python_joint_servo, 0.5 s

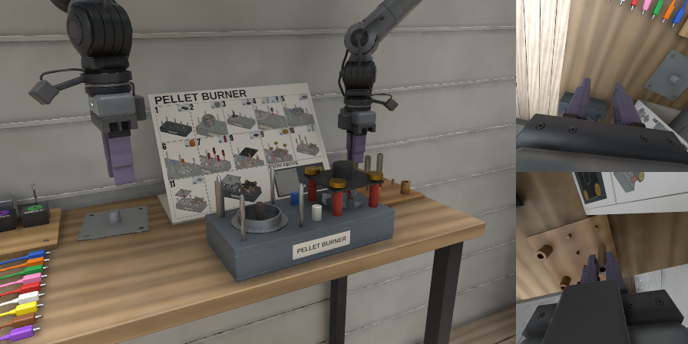R joints 76 42 -123 86 -47 -8 50, 443 -303 83, 1 0 -100, 100 -9 1, 15. L joints 81 63 -122 132 -61 -29 70, 257 279 187, 0 0 -100, 99 12 0, 36. Torso joints 663. Base. Camera -367 312 373, 88 -37 -31, -40 -92 -3
right.servo_j([1.330, 0.730, -2.152, 1.506, -0.816, -0.138, 0.872])
right.gripper.move(0.015)
left.servo_j([1.408, 1.091, -2.127, 2.303, -1.057, -0.506, 1.218])
left.gripper.move(0.036)
torso.move(0.663)
base.move(0.000, 0.000, 0.000)

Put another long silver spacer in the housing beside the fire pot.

right.servo_j([1.411, 0.721, -2.089, 1.812, -0.987, -0.257, 1.140])
right.gripper.move(0.008)
left.servo_j([1.409, 1.091, -2.127, 2.304, -1.058, -0.505, 1.220])
